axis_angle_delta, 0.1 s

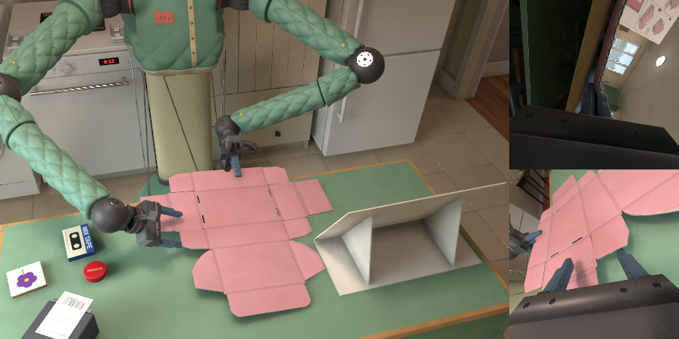R 887 -79 45, -18 79 -59, 93 -5 -35, 80. L 666 125 22, 99 0 -17, 17 12 98, 3. Base. Camera 1851 -88 1092, -74 17 -66, 20 98 3

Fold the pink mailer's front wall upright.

right position: -0.1 3.4 -0.4; rotation: 0.63 -0.42 0.66 0.5; gripper: 8.0
left position: 0.0 -0.1 0.0; rotation: -0.44 0.19 -0.88 1.3; gripper: 0.0
base: 0.0 0.0 0.0
